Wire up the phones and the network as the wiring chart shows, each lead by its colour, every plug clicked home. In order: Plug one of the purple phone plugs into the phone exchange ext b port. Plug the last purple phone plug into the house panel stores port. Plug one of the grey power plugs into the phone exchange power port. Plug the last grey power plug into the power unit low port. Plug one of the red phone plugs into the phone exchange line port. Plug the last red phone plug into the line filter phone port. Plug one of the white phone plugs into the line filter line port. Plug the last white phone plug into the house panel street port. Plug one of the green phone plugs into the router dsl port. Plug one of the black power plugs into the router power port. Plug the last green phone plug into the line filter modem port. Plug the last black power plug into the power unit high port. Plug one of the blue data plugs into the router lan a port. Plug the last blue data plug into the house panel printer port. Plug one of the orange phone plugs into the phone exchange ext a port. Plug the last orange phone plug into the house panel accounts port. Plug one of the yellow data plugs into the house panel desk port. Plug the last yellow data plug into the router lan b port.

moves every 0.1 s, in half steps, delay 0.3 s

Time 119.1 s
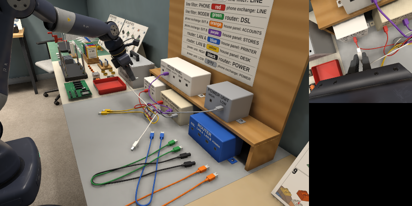C528 R475589477537591518542501409013e406503405

R506548535
R515546525
R520542518
R517534511
R509518505
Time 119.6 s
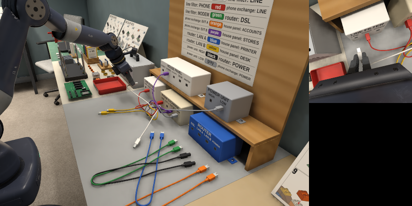C528 R475601490539590519543501410013e409510416

R502504501
hold
hold
hold
hold
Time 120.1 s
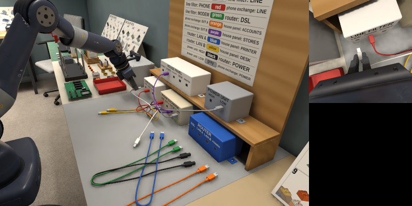C528 R478607493539590520543501410013e413515420

hold
hold
hold
hold
hold
